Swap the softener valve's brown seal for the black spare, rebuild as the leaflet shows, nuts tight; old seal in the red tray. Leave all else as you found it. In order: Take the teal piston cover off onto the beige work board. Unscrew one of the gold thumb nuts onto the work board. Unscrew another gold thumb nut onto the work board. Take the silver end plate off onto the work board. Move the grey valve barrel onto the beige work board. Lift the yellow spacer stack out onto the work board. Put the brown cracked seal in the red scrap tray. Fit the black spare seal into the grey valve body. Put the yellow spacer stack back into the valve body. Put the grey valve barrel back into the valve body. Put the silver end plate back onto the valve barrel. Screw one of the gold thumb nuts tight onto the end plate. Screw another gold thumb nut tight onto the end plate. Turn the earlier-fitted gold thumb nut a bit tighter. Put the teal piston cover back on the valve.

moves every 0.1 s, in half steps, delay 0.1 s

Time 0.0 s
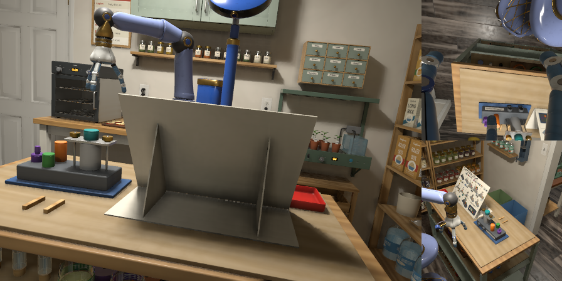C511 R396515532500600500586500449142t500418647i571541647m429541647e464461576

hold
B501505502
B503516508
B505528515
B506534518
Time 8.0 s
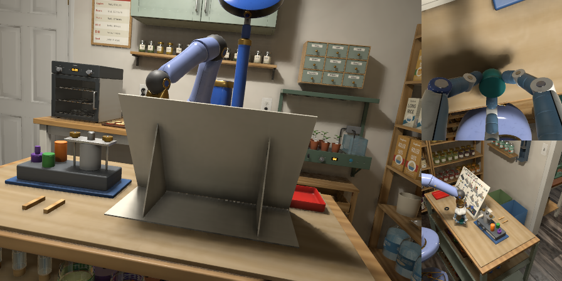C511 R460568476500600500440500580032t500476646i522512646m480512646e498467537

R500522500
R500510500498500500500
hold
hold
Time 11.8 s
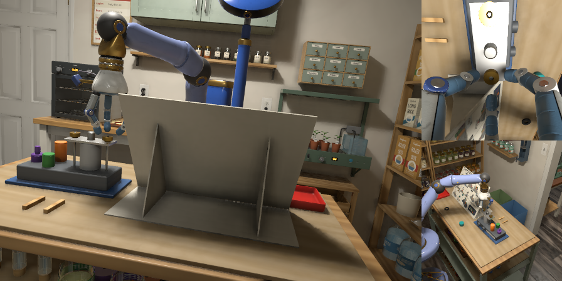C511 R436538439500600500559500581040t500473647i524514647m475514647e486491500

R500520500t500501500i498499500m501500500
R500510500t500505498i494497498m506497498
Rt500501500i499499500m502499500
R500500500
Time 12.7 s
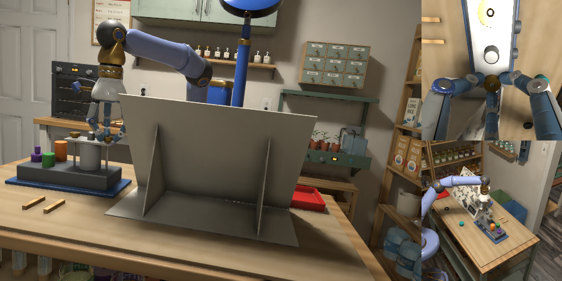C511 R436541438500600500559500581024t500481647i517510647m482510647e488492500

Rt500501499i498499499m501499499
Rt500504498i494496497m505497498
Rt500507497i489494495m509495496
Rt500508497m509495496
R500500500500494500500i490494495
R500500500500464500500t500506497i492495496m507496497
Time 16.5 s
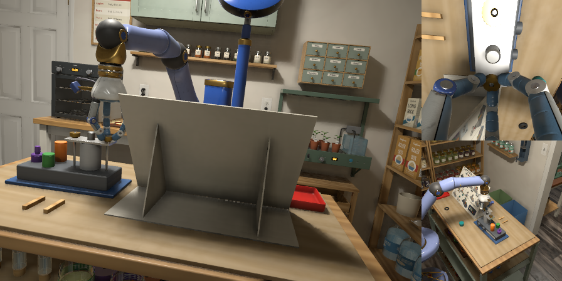C511 R436541439501600500551499586021t500482646i515510646m485510646e464480515

R496502501500464500500e432510519
R494500499500478500500e447510515
hold
hold
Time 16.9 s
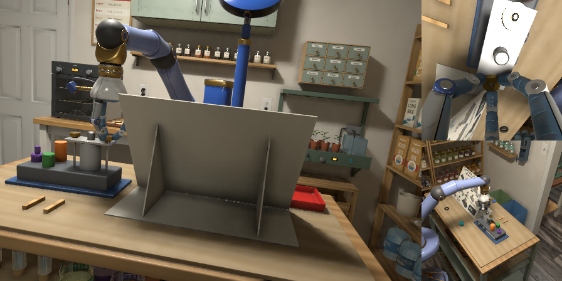C511 R436541439500600500531500595021t500482646i515510646m484510646e454481518

R496500499500500500500
hold
Rt500510496i493488495m506494497
Rt500508497i494493497m505495498
Rt500503499i498497499m502498499
R496498501500506500500t500499500i501500500m500501500
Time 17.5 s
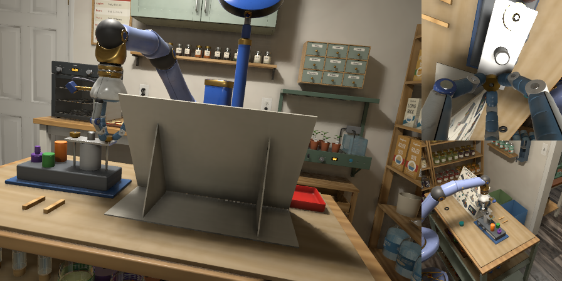C511 R436541439501600500531500595021t500482647i515510647m484510646e454481518

R496492501500522500500t500498500m499501500
R496486501500544500500t500498500i502500500m499500500
R498490500500576502500m499500499
R500496500500606502500t500499500i502501500
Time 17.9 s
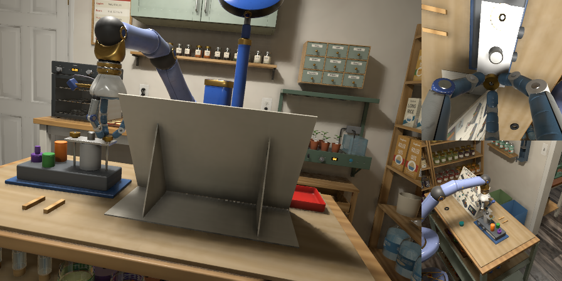C511 R436539439501600500551500586025t500479647i516510647m482511647e454481518

R500498500500620500500t500499500i502501500m499500500
R500498500498622500500t500499500
R502500500498622500500
R502500500500622500500i501500500
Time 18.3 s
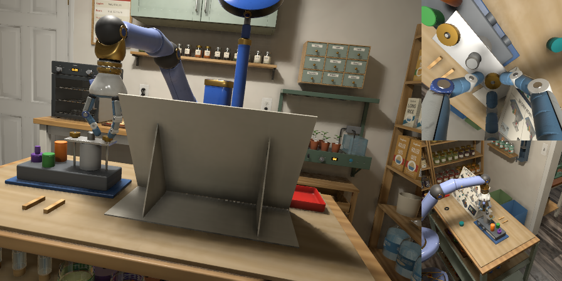C511 R436539438500600499599500517028t500478647i518511647m481511646e457480517

R500500500500622500500
R500500500500622500500
R500500502500622500500
R500500500500622500500
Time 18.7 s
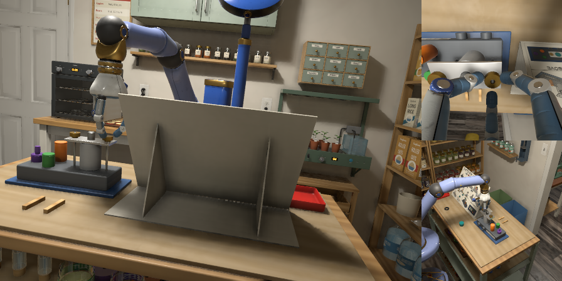C511 R436539438500600499575500434028t500478647i519511647m481511646e461479516

R500500500500622500500
R500498500500620500500
R500498500500620500500
R500500500500622500500
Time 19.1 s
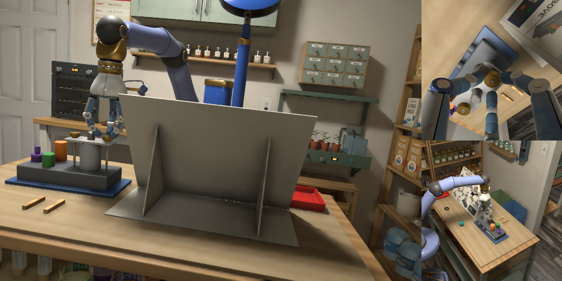C511 R436539438500600500485500401028t500478647i519511647m481511646e465479514

R500500500500624500500
R500500500498622500500
R500500500498622500500
R500498500500622500500
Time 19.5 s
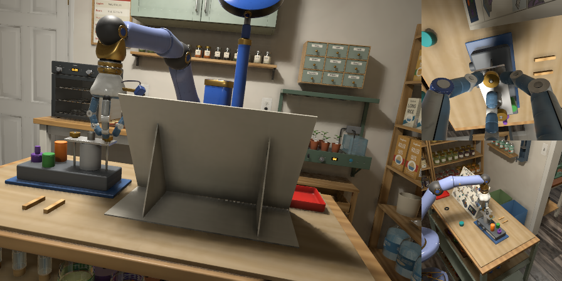C511 R436539438500600500419500441028t500478647i519511647m481511646e467480513

R500500500500622500500
R500500500500622502500
R500498502500622502500
R500498500498622500500
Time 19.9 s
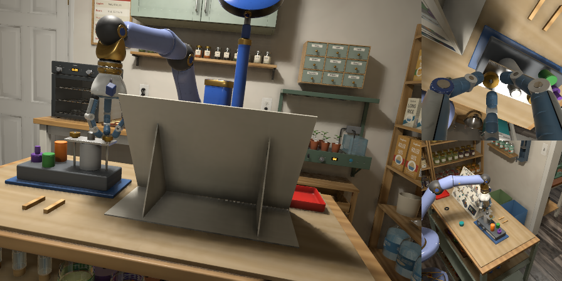C511 R436539438500600501407500536028t500478647i519511647m481511646e471481511

R500500500498622500500
R500500500500624500500
R502500500500622500500
R500500500500622500500
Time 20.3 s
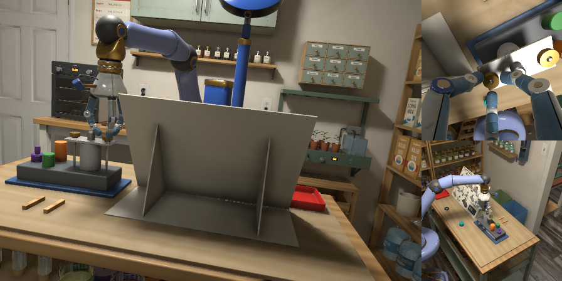C511 R436539438500600500459500591028t500478647i519511647m481511646e473481510

R500502502500622500500
R500506500500616502500e528514484
R500514500502592500500e550534463
R502516500500560500500e568554447
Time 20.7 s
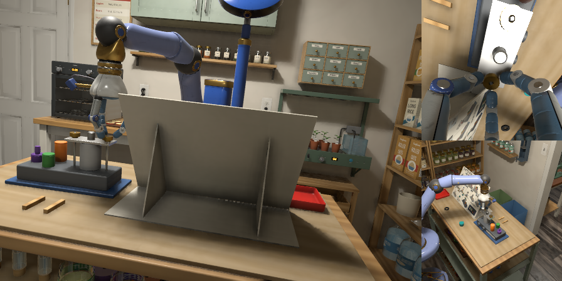C511 R436540439500600500542500591028t500478647i519511647m481511646e477483508

R504508498500530502500e552542461
Re520520483
R496498502
hold
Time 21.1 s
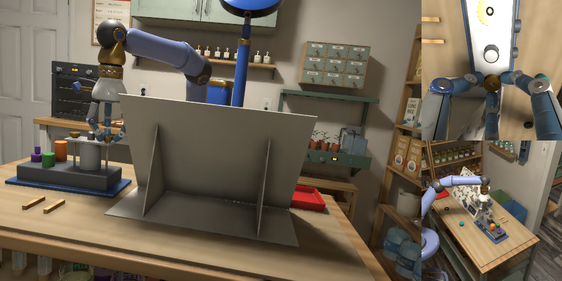C511 R436541438500600500560500580028t500478647i519511647m481511646e487490501

Rt500503500i498498500m501499500
Rt500506500i495497500m504498500
hold
Rt500500499i495497499m504498500
Rt500504498i496498498m502499499
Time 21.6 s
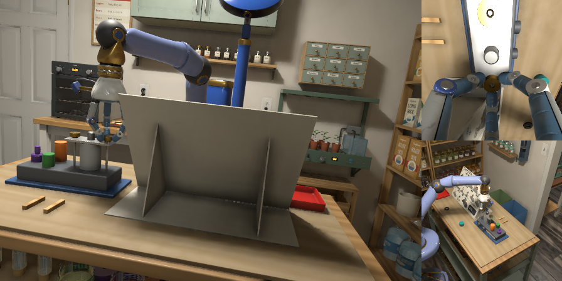C511 R436541438500600500559500581023t500481647i516510647m483510647e486491501

Rt500508497i493496496m506496497
Rt500511496i489494494m510494495
Ri488493494m511494495
R502498502500496500500
R500498502500468500500m510494495
R500498500500432500500
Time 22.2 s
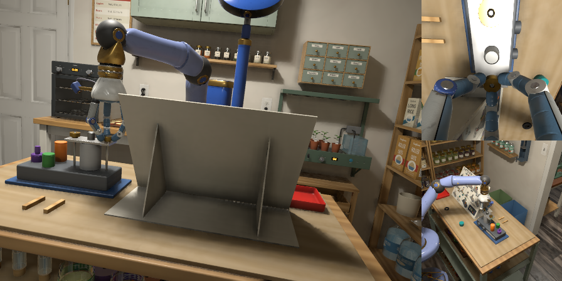C511 R436541438500600500556500583021t500482647i516509647m484509646e487490501

R500498500500404498500
R500498502500386498500
R500498502500380500500i490491494m511496495e491486511
R500498502500378500500
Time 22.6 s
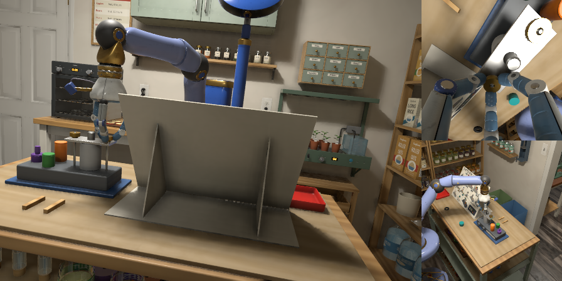C511 R436541438500600500487500599021t500482647i515510647m483508646e484488503

R500498502500378500500
R498500500500378498500i493488494m512499495
R498500500502378498500
R498500500502376498500
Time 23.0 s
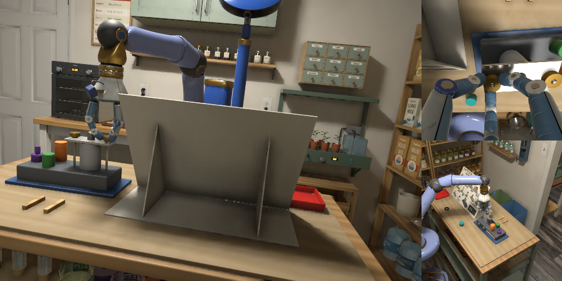C511 R436541439500600500415500553020t500482647i516510647m484507646e482485506

R498498500500376498500
R498498500500376498500e487492510
R500498500500376500500
R500500498500376500500
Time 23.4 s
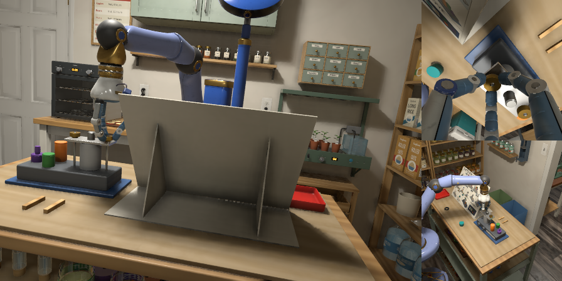C511 R436541439500600500406500466020t500482647i517510647m485508646e478483508

R500500498500378500500
R500498498500378500500i490490494m510499495
R500500500502378500500
R500500500502378498500i489488494m511501496
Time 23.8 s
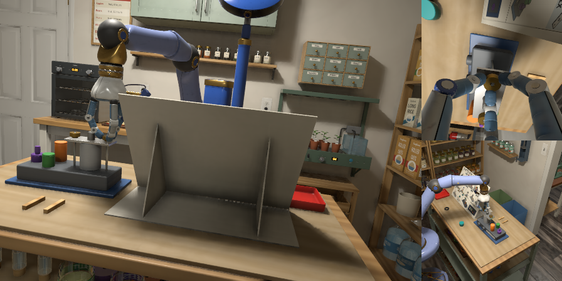C511 R436541439499600500468499405020t500482647i517510647m485508646e475481511

R500498500502376498500i490489494
R502500500500376498500e489498505
R502500500500378500500
R502498502500378500500
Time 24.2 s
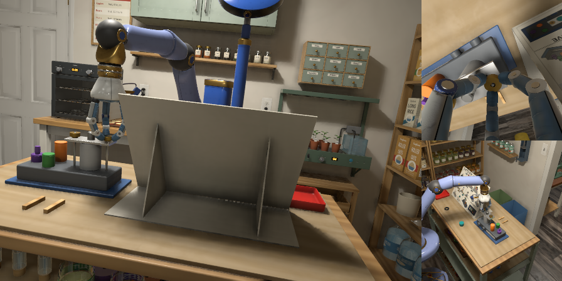C511 R436541438500600500554500416020t500483647i517509647m485509646e471480512

R502500502502376500500
R502500502502378500500
R502500504500378500500
R501500504500376500500
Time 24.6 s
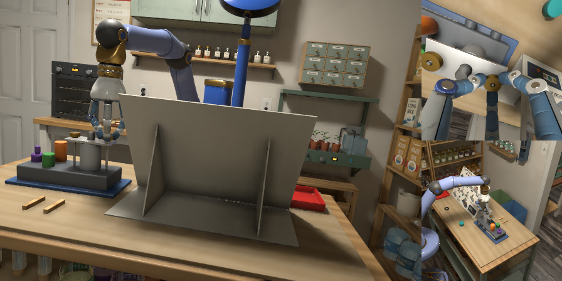C511 R436541438500600500599500489020t500483647i517509647m485509646e468480513

R501498504502376500500
R501500504502382500500
R499500504500408500500
R499498504500438500500i488490494
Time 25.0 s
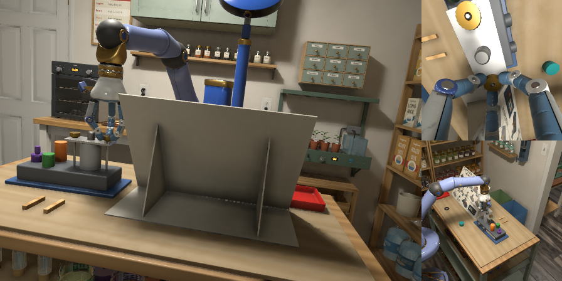C511 R436541438500600500573500569020t500482647i517509647m485509646e464479515

R499500504502456500500
R499500504502460500500
R497502504502460500500e469502510
R497502504500462500500e440508518
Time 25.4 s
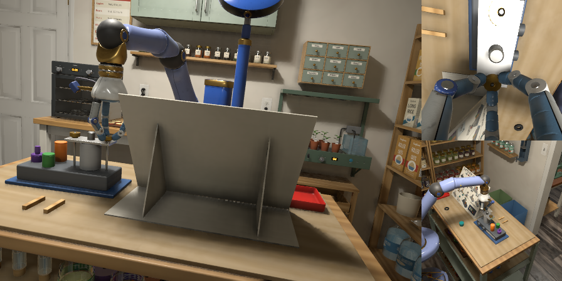C511 R437541438500600500545500589020t500482647i517509647m486509646e462480515

R494500503500476498500e448510517
hold
R496500502500500500500
hold
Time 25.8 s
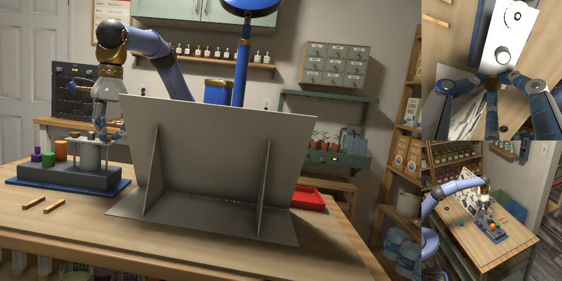C511 R437541438501600500531500595020t500482647i517509647m485509646e454481518

Rt500507497i490492495m507499497
Rt500503499i496497498m503500499
R496496502500504500500t500499500i501500500m500501500
R494492503500518500500t500499500i501500500m499501500
R494486503500540500500t500498500i502501500m499501500
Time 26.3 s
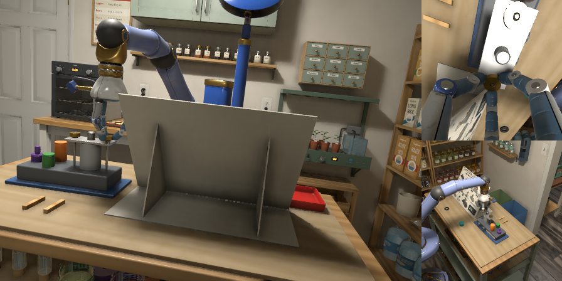C511 R436540438500600500533500594023t500481647i518510647m483510647e454481518

R496488502500574500500t500498499i502501500m499501499
R500496500500604500500i503502500
R500500500500620500500t500498500i501501500
R502500500500622500500m499500500
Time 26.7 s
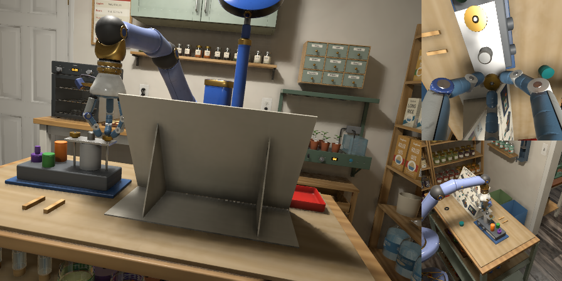C511 R436539438500600499580500560028t500478646i520511647m482511646e456480518

R502500500500622500500
R500500500500622500500m499500501
R500500500500624500500
R500498500500624500500
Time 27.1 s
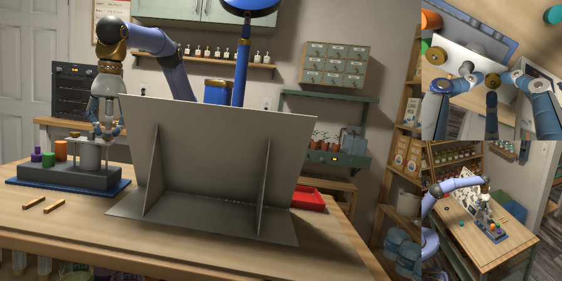C511 R436539438500600499597500476029t500478647i520511647m481511646e459479517

R500498500500622500500i499500499
R500500502500622500500
R500500502500622500500
R500500500500622500500
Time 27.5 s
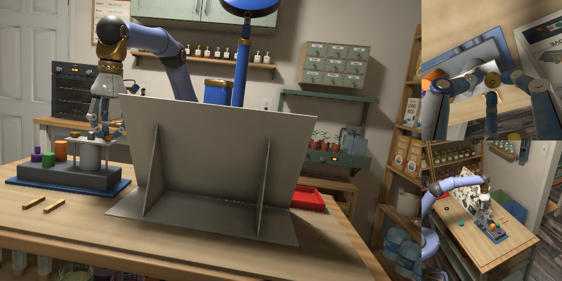C511 R436539439500600500541500409029t500478647i519511646m481511647e463479516

R500500500500620500500
R500500500500620500500
R500498500498622500500
R500498500498622500500
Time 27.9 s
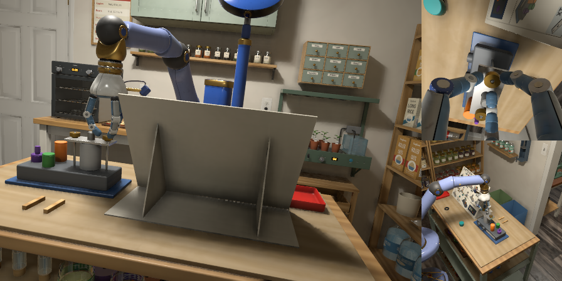C511 R436539439500600500455500411029t500478647i519511646m481511647e466480514

R500500500500622500500
R500500500500620500500
R500500500500622500500
R500498500500624500500
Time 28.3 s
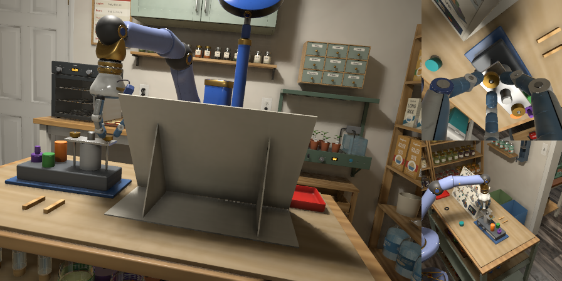C511 R436539439500600500402500478029t500478647i519511646m481511647e469480513

R500500500500624502500
R500500500500622502500
R500500502498620502500
R500500500498622500500
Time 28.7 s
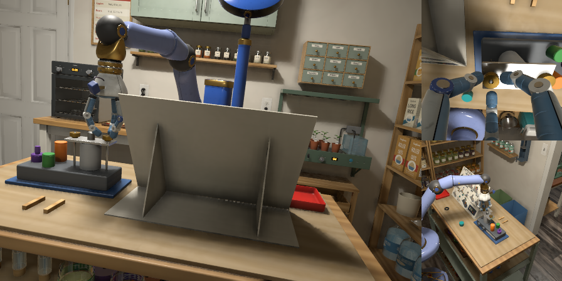C511 R436539439500600501422500563029t500478647i519511646m481511647e472481511

R502498500500622500500
R500500500500622500500
R500502500500620502500
R500506500500618500500e524512485
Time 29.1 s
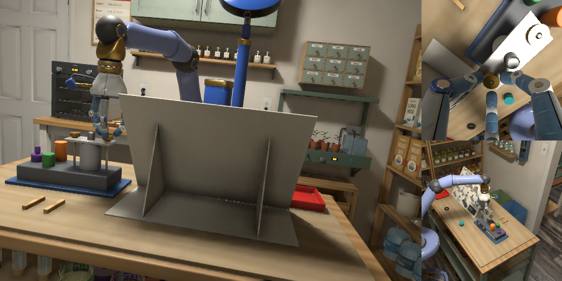C511 R436539439500600500500500600029t500478647i519511646m481511647e475482510

R500512500500594500500e546528468
R500516500500564500500e566550449
R504508499500534502500e553546459
Re524522481
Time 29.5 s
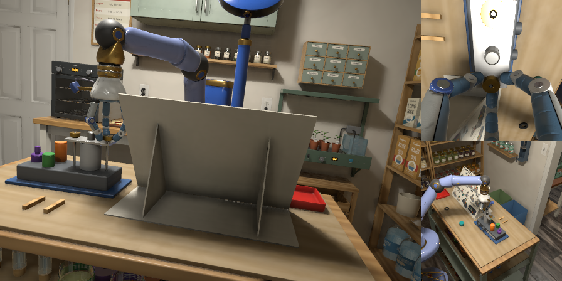C511 R436542439501600500558500582029t500478647i519511646m481511647e484487503

hold
hold
Rt500502500i499499500m502499500
Rt500506500i496498500m505497500
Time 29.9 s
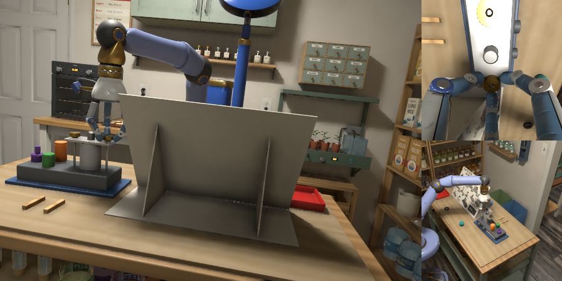C511 R436541439500600500559500580029t500478647i519511646m481511647e487490501

hold
Rt500501500i496498500m505497500
Rt500503498i498498499m504498498
R500500500t500507497i494496497m507496496
R500500500500498500500t500510496i491494495m510495494
